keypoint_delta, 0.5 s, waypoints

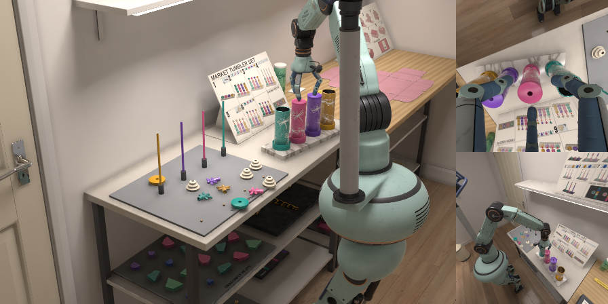R 285 822 2186, 4 100 -3, -100 4 -7, 71, tips 0 -44 146, 38 22 146, -37 22 146. Base. Camera 1057, 0 44 90, 100 0 0

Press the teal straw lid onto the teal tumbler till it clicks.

R393536330500498540521499450t500500500i500500500m500500500 B500500500
